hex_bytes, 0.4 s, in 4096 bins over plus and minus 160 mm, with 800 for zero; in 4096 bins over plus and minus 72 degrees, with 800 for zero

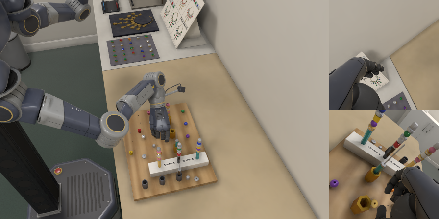R -11 916 677, 4 100 -3, 14 -3 -99, 13, tips 18 27 106, 17 67 108, 6 43 74, -10 40 66, -21 39 59. L -156 558 1148, 0 100 0, -97 0 -23, 96, tips 15 12 123, 21 -106 124, 4 -106 125, -13 -107 122, -28 -104 102. Base. Camera 974, -1 74 67, 100 1 0

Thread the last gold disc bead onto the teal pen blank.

7F980C8898027FF814DBF800800800800800800800800800800800800800800800800800800800800800000800800800800800800800800800800800800800800800800800800
